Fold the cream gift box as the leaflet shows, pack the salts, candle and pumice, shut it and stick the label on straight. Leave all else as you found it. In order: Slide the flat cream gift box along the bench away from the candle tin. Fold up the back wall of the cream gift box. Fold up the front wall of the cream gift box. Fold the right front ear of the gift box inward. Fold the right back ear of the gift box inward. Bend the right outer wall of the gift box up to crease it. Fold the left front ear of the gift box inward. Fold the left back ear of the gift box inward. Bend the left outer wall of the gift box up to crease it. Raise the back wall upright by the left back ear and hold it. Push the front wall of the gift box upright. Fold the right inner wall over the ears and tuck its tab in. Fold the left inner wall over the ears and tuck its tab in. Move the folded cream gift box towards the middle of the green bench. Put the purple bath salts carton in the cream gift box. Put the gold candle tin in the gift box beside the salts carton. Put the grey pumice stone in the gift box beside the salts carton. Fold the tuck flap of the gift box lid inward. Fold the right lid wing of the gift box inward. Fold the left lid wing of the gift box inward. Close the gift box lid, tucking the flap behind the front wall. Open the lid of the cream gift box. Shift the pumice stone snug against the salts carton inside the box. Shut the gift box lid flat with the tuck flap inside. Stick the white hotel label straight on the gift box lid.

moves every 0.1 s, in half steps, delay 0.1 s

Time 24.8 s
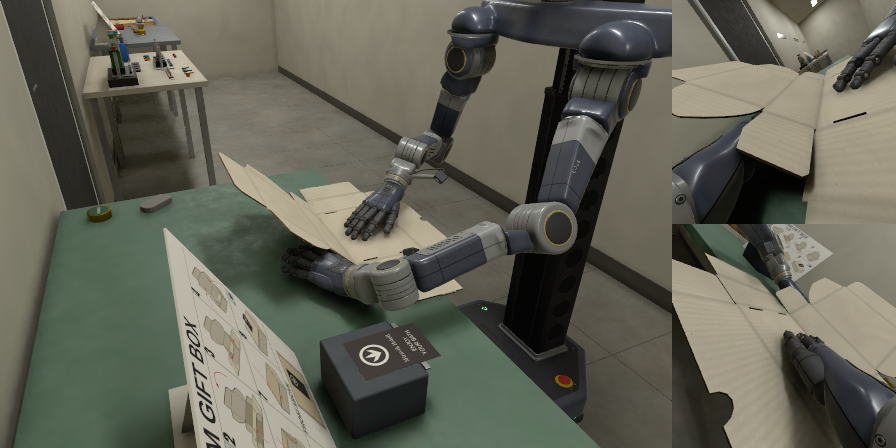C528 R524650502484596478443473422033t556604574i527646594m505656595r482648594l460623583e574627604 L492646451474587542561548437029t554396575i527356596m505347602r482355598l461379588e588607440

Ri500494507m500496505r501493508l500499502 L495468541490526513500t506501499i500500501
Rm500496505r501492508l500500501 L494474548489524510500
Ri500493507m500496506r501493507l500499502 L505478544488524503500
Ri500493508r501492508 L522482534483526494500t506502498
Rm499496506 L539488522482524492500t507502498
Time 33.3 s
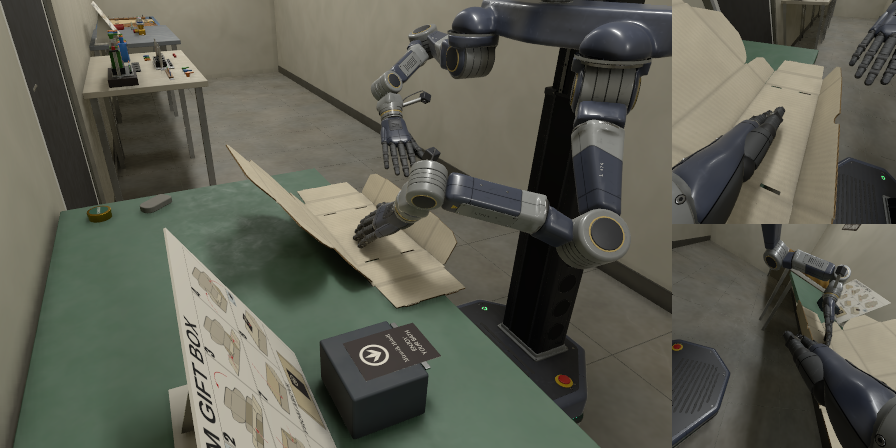C528 R540628561506599490513490401030t556604575i527644597m504653602r483645598l460623585e572561652 L535634479539584539585483451029t556396574i527356597m504347602r483354596l460378586e609610430

R442564575506474511500e497538497
R454562558508486506500e487530494 Lr488522517l501505505
R477534531505494502500e492508499 Ll500504504
Re497496501
Lr488522518l499503503
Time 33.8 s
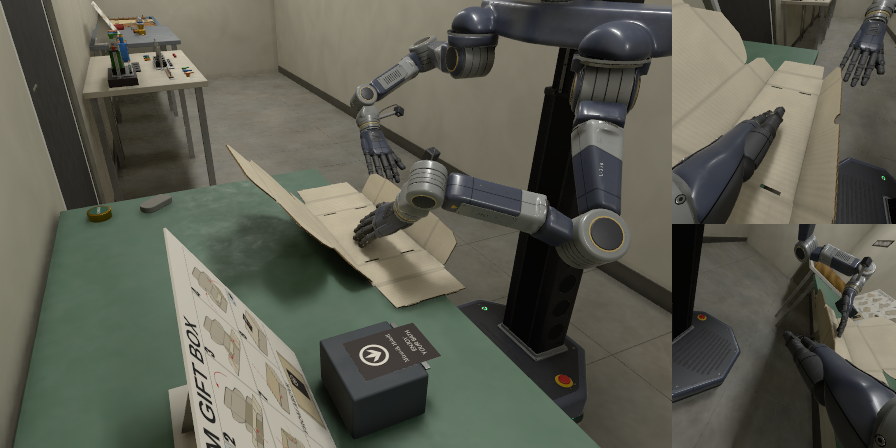C528 R530640574502600494526493404030t556604575i527644597m504653602r483645598l460623585e571567652 L535634479539584539586483451030t556396574i527356597m504346602r483354596l462379587e609610430

Lr488523518
R501500498 Ll499502502
Lr488524519
R500500496 Ll498502502
hold
Lr488525520l498501501
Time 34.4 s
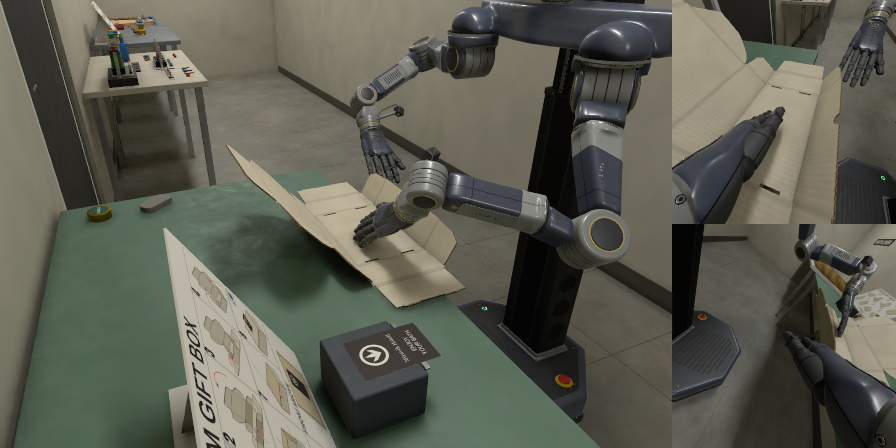C528 R530640573502600494526494404030t556604575i527644597m504653602r483645598l460623585e571567652 L535634480539583539585483451030t556396574i527356597m504346602r483354596l461378586e609610430

hold
Lr488526520l498501501
Ll498501501
R512490492511518500500
R526478485526540501500 Lr488527521l498501500
R531474479530548500500e480404495 Lr488527521l498501500
R525474474528546501500e454390481 Lr488528521l498500500
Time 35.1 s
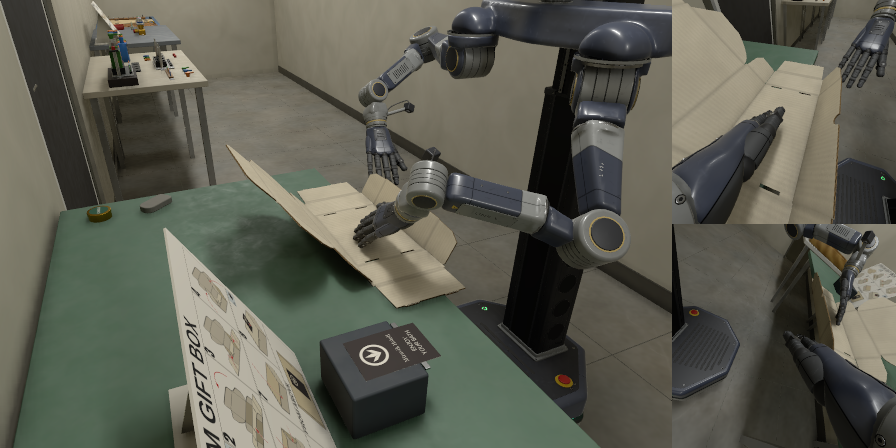C528 R533637572501600506507506400030t556604575i527644597m504653602r483645598l460623585e571560652 L535634480539583539586483451030t556396574i527356597m504346602r482354596l460378586e609610430

R512472473524538500500e436404467 Ll498501501
R486468472518526499500e435434464 Ll498501500
R460464471513512499500e440468469 Lr488529521l499500500
R449466473509500500500e448496474 Lr489529522l499500500
R442470472507492499500r499500499 Ll499501501
